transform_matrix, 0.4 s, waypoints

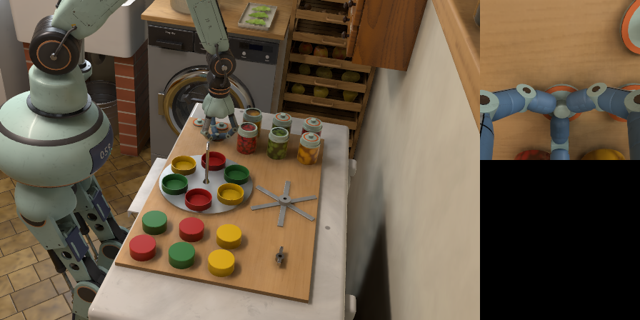R 387 148 17, 1 0 -100, 51 86 1, 13, tips 0 -13 133, 13 8 133, -13 7 133. Base. Camera 632 -1138 885, -11 80 -59, 98 18 8
matrix: -0.862 0.507 0.006 0.387 0.507 0.862 0.005 0.148 -0.002 0.007 -1.000 0.017; gripper: 0.013; thumb: 0.000 -0.013 0.133; index: 0.013 0.008 0.133; middle: -0.013 0.007 0.133
base: 0.000 0.000 0.000

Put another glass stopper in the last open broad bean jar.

matrix: -0.861 0.509 0.004 0.386 0.509 0.861 0.004 0.150 -0.001 0.006 -1.000 0.025; gripper: 0.000; thumb: 0.000 -0.006 0.128; index: 0.003 0.002 0.125; middle: -0.003 0.002 0.125
base: 0.000 0.001 0.000
